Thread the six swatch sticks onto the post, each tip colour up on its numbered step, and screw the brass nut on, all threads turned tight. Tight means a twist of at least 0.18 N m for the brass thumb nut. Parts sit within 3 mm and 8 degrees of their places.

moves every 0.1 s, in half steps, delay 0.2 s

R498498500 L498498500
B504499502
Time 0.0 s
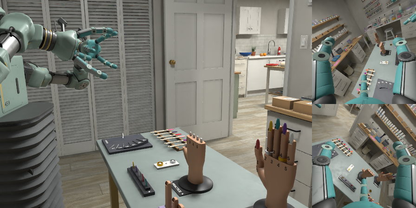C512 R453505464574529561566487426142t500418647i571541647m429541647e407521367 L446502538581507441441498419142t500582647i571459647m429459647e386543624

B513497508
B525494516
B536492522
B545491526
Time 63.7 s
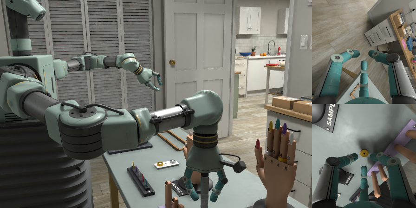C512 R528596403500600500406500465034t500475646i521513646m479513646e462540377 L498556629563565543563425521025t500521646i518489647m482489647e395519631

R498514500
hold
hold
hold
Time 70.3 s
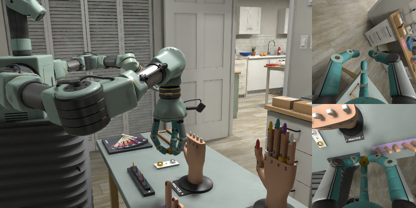C512 R506571430500600500472500404020t500483646i516509646m484509646e463527376 L498557629563565543563425521025t500521646i518489647m482489647e395519631

R437504620500432502500e552508578
R441504622502430502500e553510588
R443506623502426500500
R443510623502422500500
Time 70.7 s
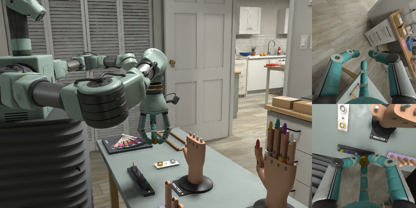C512 R495572453501600499516499401020t500483646i516509646m484509646e472527388 L498557629563565543563425521025t500521646i518489647m482489647e395519631

R445510623500420500500
R445512623500420500500i490493495m509493495
R449514623502418500500e531502626
R449516623502418500500e523504627
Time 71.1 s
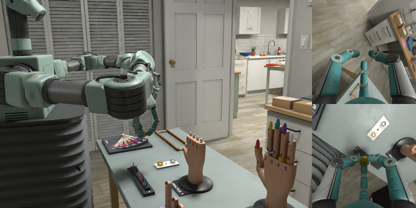C512 R484574476500600500561500421020t500483646i516509646m484509646e481528407 L498557629563565543563425521025t500521646i518489647m482489647e395519631

R451518621502418500500e515504626
R453518622502418500500e506494627
R453520622500418500500e498496631 Le506496499
R453520624500418500500e488498633
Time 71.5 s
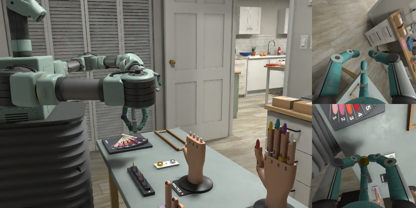C512 R475577499500600500593500462020t500483646i516509646m484509646e486527431 L498557630563565543563425521025t500521646i518489647m482489647e395519631

R454518626502418500500
R453522624502418500500
R453522622502418500500
R455518620502420498500e457494620
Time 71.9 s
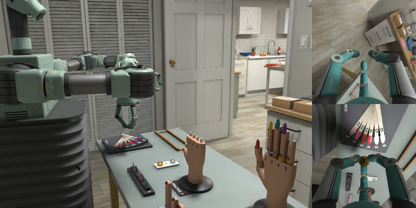C512 R467581523500600499599500514020t500483646i516509646m484509646e484526455 L498556630563565543563425521025t500521646i518489647m482489647e395518631

R461516604502428500500e457500604
R467514583502440500500e459504584
R478516552502462500500
R487518527502480498500
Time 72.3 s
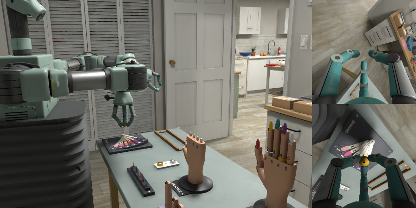C512 R458586545500600500580500561020t500483646i516509646m484509646e476525477 L497557630563565543563425521025t500521646i518489647m482489647e395519631

R495516508
hold
hold
R498496498 L498496498
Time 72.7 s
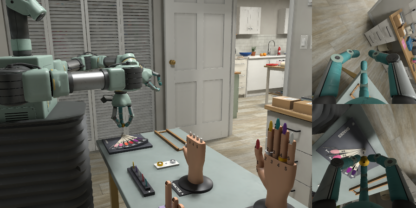C512 R456589553500600500567500574020t500483646i516509646m484509646e473526484 L498557629563565543563425521025t500521646i518489647m482489647e395519631

hold
Rt500510495i491492495
hold
hold
hold
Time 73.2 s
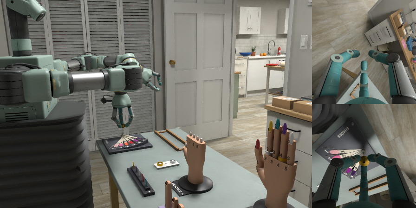C512 R456589553500600500567499574020t500483646i516509646m484509646e473526484 L498557630563565543563425521025t500521646i518489647m482489647e395519631

hold
R498498496
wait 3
R498506496
R496516496
R494524495500500502500
R494524495
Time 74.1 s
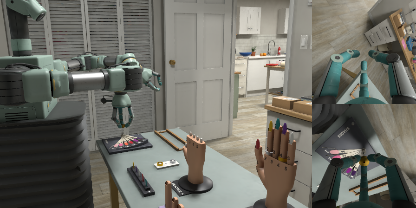C512 R456590552500600500567499574020t500483646i516509646m484509646e473526484 L498557629563565543563425521025t500521646i518489647m482489647e395519631

R496520496
R498514496
R498508498
R498506498
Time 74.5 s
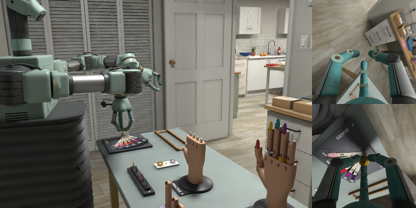C512 R455594552499600500567500574020t500483646i516509646m484509646e473530484 L498557629563565543563425521025t500521646i518489647m482489647e395519631

R498504498
R498506498
R498506498i490494495
R498506498
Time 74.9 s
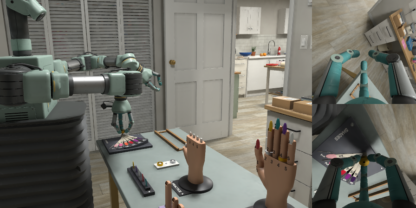C512 R455596552500600500567500574020t500483646i516509646m484509646e473531484 L498557629563565543563425521025t500521646i518489647m482489647e395519631

hold
hold
hold
hold
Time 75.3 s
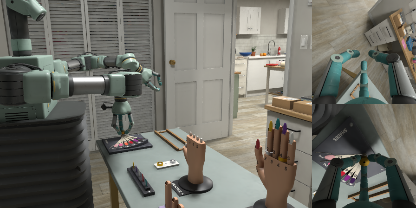C512 R455598552500600500567500574020t500483646i516509646m484509646e473532484 L498557630563565543563425521025t500521646i518489647m482489647e395519631

hold
R498500496498528500500i489492494m510492495
R498500496498558500500t500510495e496522504
R498498498500594500500
R498498498500614500500i487493494
R498500498500628498500e494536501
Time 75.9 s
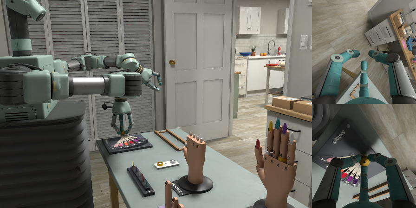C512 R455598552500600500578501563020t500483646i517509646m485510646e472533484 L498557630563565543563425521025t500521646i518489647m482489647e395519631

R498500498500630498500
R498498498500632500500
R498498498500632500500
R498500498500632500500e493518505
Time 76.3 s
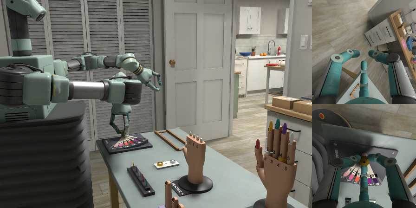C512 R455598552500600500600500491020t500483646i517509646m485509646e472539484 L498557629563565543563425521025t500521646i518489647m482489647e395519631

R498500498500632498500e496508504
R498500498500632498500e498500504
R498500498500632500500e498502504
R500500498500630500500e498502504
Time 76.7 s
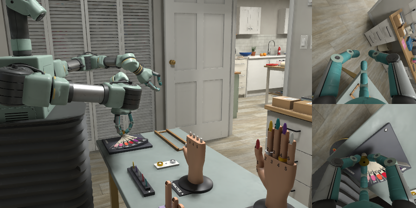C512 R455598552500600500560500420020t500483646i516508646m485509646e471542484 L498557630563565543563425521025t500521646i518489647m482489647e395519631

R500500498500630500500e498502504
R500500498500632500500e498502504
R500500498500632500500e498502504
R500500498500632500500e498502504
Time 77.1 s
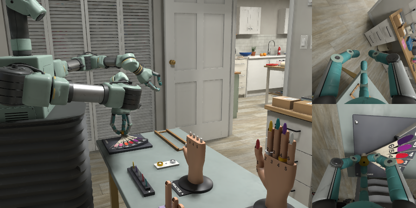C512 R455598552500600500481500402020t500483646i516509646m484509646e471542484 L498557629563565543563425521025t500521646i518489647m482489647e395519631

R500500498500632500500e498504504
R500500496500632500500e500502500
R500500496500632500500e500500502
R500500496498632500500e498500504
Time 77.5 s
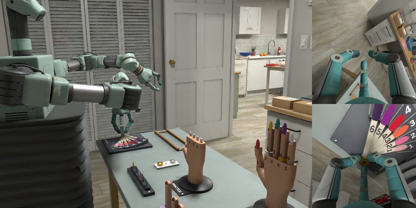C512 R455598552499600500414500449020t500483646i516509646m484509646e471543484 L498557629563565543563425521025t500521646i518489647m482489647e395519631

R500500496498632500500e498502504
R500500496500632500500e498504504
R500500496500632498500e500498500
R498500496500630500500
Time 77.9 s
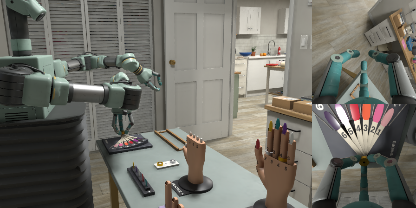C512 R455598552499600500405500530020t500483646i516509646m484509646e471542484 L498557630563565543563425521025t500521646i518489647m482489647e395519631

R498500496500628500500e498506502
R498500496500612500500
R498500496500592500500
R498500496500556500500i488494494m510491494
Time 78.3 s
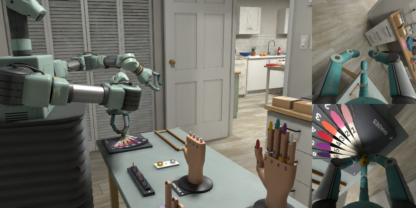C512 R455598552500600500458500591020t500483646i516509646m484509646e471543484 L498557629563565543563425521025t500521646i518489647m482489647e395519631

hold
hold
hold
Rt500507497i491495496m507493496
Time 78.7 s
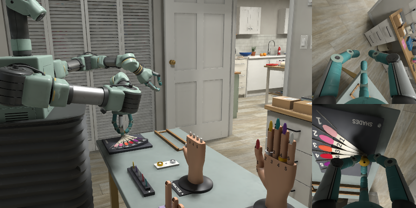C512 R455598552500600500499500600020t500483645i516509646m484509646e470545483 L498557629563565543563425521025t500521646i518489647m482489647e395519631

Rt500502499i497498499m503498499
Rt500499500i501500500m499500500
Rt500498500i502501500m498501500
Rt500497500i503501500m497501500
Rt500496500i503502500m497502500
R498498498500500500500
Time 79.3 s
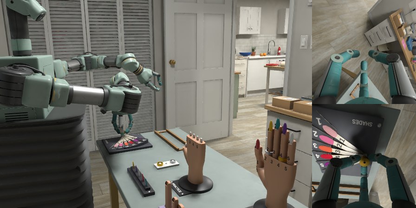C512 R455598552500600500499500600024t500481646i518511646m482510646e470545483 L498557629563565543563425521025t500521646i518489647m482489647e395519631

Rt500497500m498501500
R498496498500496500500t500497500m498501500
R498496498500472500500t500498501i501500500
R498496498500440500500t500498501
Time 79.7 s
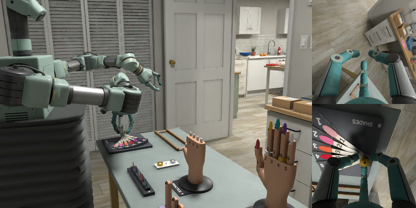C512 R455598552500600500499500600031t500477646i521512646m480512646e470545483 L498557629563565543563425521025t500521646i518489647m482489647e395519631

R498496498500406500500
R498494498500384500500
R498496498500370500500
R498496500502366500500
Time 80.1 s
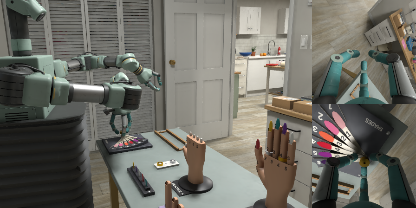C512 R455598552500600499459500591034t500475647i521512646m478513646e471542484 L498557629563565543563425521025t500521646i518489647m482489647e395519631

R498496500502366500500
R498496498500366500500
R498496498500366500500e499472506
R498496498500366500500
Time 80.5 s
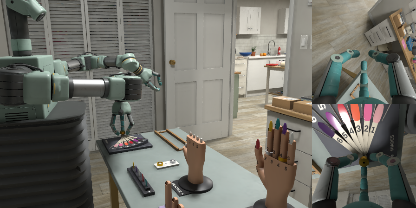C512 R455598552500600500404500529034t500475647i522512646m478513646e472535484 L498557630563565543563425521025t500521646i518489647m482489647e395519631

R498496498500366500500
R498498498500364500500
R498498498500364500500
R498498498500366502500
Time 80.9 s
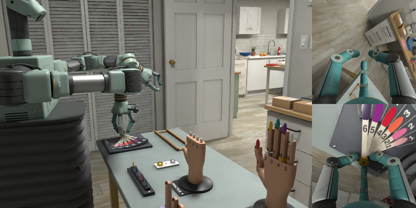C512 R455598552500600500415500447034t500475647i522512646m478513646e472529485 L498557630563565543563425521025t500521646i518489647m482489647e395519631

R498496498500366502500
R500496498502366500500
R500496498502366500500e498488504
R498498496502366500500
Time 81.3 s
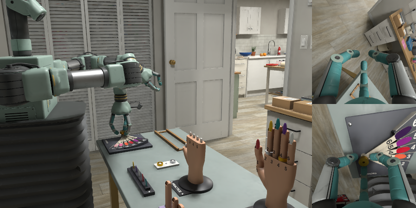C512 R455598552500600499485499401034t500475647i522512646m478513646e472523486 L498557630563565543563425521025t500521646i518489647m482489647e395519631

R498498496500364500500
R498498496500364500500
R498496498500366500500
R498496498500366500500
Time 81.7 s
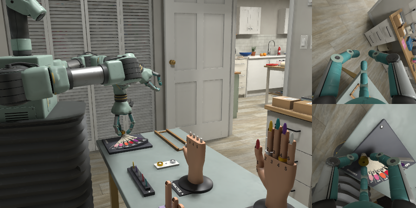C512 R455598552500600500566500425034t500475647i522512646m478513646e471520486 L498557629563565543563425521025t500521646i518489647m482489647e395519631

R498498498500366500500
R498498498500364500500
R498498498500364500500
R498496498500368500500
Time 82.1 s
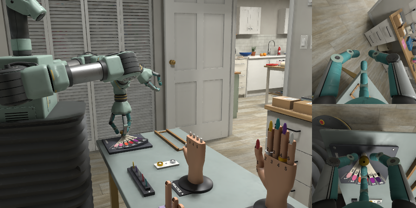C512 R455598552500600500600500500034t500475647i522512646m478513646e470516487 L498557629563565543563425521025t500521646i518489647m482489647e395519631

R498496498500384500500
R498498498500408500500t500504500i497498500m503498500
R498498498500444502500t500505500i496498500
Rt500505500i496498500m503498500
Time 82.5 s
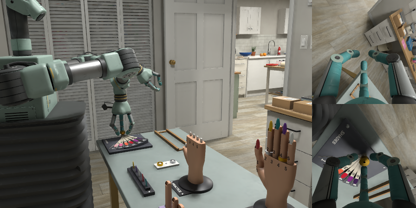C512 R455598552500600500570500572034t500475647i521512646m479513646e469513488 L498557630563565543563425521025t500521646i518489647m482489647e395519631

R500496498500494500500t500505500i496498500m504498500
Rt500505500i496498500
Rt500505500i500501500m504498500
Rt500500499i501500499m504498500
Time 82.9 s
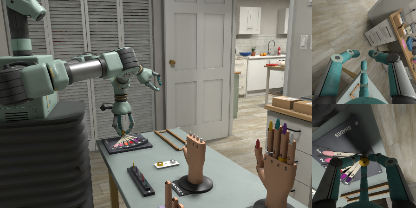C512 R455598552500600500556501583024t500481647i518510647m483510646e469512488 L498557630563565543563425521025t500521646i518489647m482489647e395519631

Rt500503498i495497498m502498499
Rt500508497i490494496m507496497
Rt500510496i488493495m508495495
R498498496500504500500
R498498496500530500500e502510498
R498496498500560500500m508495496
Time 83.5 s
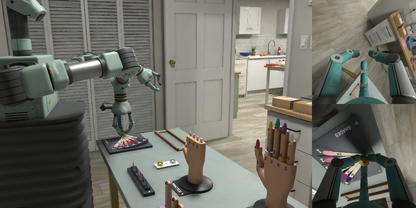C512 R455598552500600500557500582020t500483647i517509646m485509646e469512488 L498557630563565543563425521025t500521646i518489647m482489647e395519631

R498496498500596500500
R498498498500620498500
R498498498500634498500e504520496
R500498498500638498500i489494495m508493495
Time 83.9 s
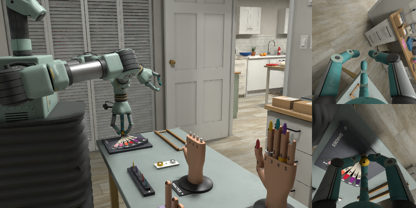C512 R455598552499600500586501552020t500483647i517509646m485510646e469514488 L498557630563565543563425521025t500521646i518489647m482489647e395519631

R500496496500640500500t500510496i487493494m510493495
R500498496500640500500t500511495i486493493m511492494
R500498496500638500500t500512495
R498498498500638498500i486493493
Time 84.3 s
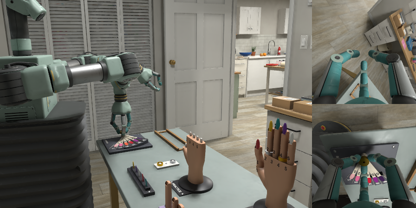C512 R455598552500600500594500467020t500482647i517509646m485509646e470517487 L498557630563565543563425521025t500521646i518489647m482489647e395519631

R498498496500638498500e505526494
R498498496500640498500
R500498496500640500500
R498498496500640500500
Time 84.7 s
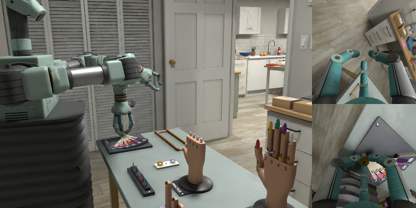C512 R455598552500600500535500406020t500482647i516509646m485509646e471520486 L498557630563565543563425521025t500521646i518489647m482489647e395519631

R498498496500638500500
R498498496500638500500
R498498496500638500500
R498498496498640500500e498536502
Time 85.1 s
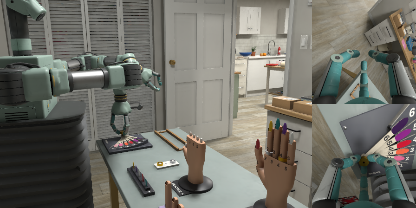C512 R455598552500600500449500414020t500483647i516509646m485509646e472525485 L498557630563565543563425521025t500521646i518489647m482489647e395519631

R498498496498640500500i488492494m513492493
R498498498500640500500
R498498498500638500500
R498498496500638500500
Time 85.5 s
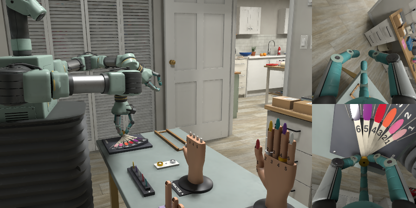C512 R455598552500600500401500485020t500483647i516510646m484509646e472530484 L498557630563565543563425521025t500521646i518489647m482489647e395519631

R498498496500638500500
R498498498500638500500e492544503
R498498498500638500500
R498498498500636500500
